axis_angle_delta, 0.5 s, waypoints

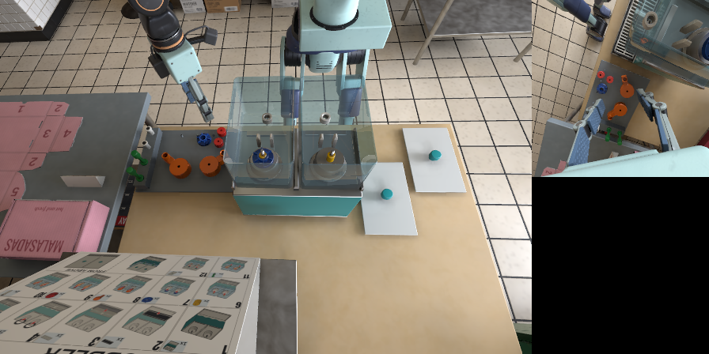R 394 -371 275, 1 1 -100, 79 61 1, 72. Base. Camera 827 -144 780, -41 -8 -91, -4 100 -7

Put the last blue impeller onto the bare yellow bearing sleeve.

position: -5.5 -6.9 -17.9; rotation: -0.01 0.00 -1.00 21.0
base: 0.0 0.0 0.0
